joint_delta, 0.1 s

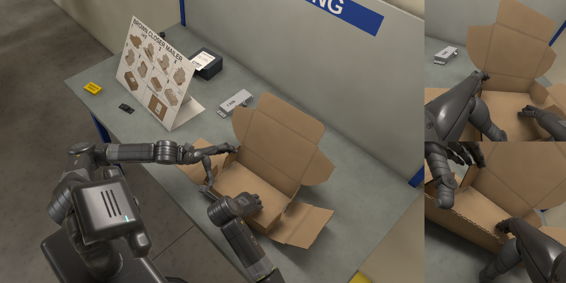R joints 57 17 -69 113 21 -99 70, 439 7 15, 3 0 -100, 100 6 3, 96, tips 15 -12 123, 21 106 124, 3 106 125, -13 107 122, -28 103 103. L joints 32 53 -37 124 38 -48 93, 480 131 90, 22 -78 -59, -96 -28 1, 96, tips 15 35 107, 22 -129 107, 9 -132 108, -14 -132 104, -30 -123 86. Torso joints 277. Base. Camera 20 -314 1107, 40 45 -80, 75 -66 0

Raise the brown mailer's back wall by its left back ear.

R494500508473534507487499t499501500i500501500m499500502r500500500l500501499 L483503503513489499510500t500502499i500499499m496501500r502501500l499498497 T499 B500500500
